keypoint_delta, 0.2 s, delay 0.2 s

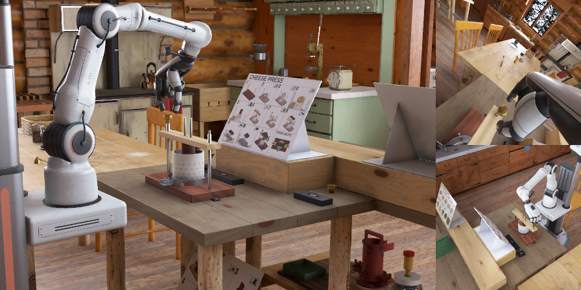R -175 292 2298, -1 100 -1, -65 0 76, 36, tips 22 27 177, 21 107 178, 9 62 105, -14 57 94, -30 55 85. Base. Camera 567, 0 18 98, 100 0 0

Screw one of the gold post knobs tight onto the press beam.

R502525502503499498497499504t499501500i500500500m500501500r500500500l500500500
